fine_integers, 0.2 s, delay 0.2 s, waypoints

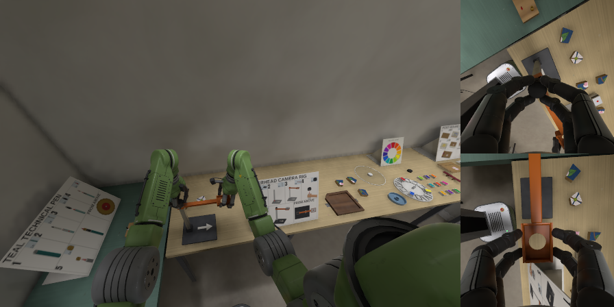R 525 -125 268, 4 26 -97, 99 -16 0, 46, tips 18 -31 146, 18 31 146, -18 31 147, -18 -31 146. L 556 74 296, 0 1 -100, 81 -59 0, 8, tips 19 12 145, 18 -12 146, -18 -10 145, -18 12 146. Base. Camera 116 -26 909, 73 -23 -64, -30 -95 0
52513,-12518,26753,-22516,-19125,-2919,4600,1845,-3083,14635,1842,3117,14647,-1842,3146,14652,-1842,-3069,14615,55588,7412,29571,-27971,-14164,-70,758,1865,1153,14537,1842,-1205,14563,-1842,-1035,14523,-1842,1212,14589,0,0,0

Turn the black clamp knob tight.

52476,-12546,26727,-22521,-19130,-2928,3177,1846,-2088,14389,1842,1693,14295,-1842,1836,14444,-1842,-1675,14315,55570,7460,29678,-31358,688,-75,0,1814,409,14225,1842,150,13984,-1842,248,14009,-1842,-284,13953,-23,-9,2
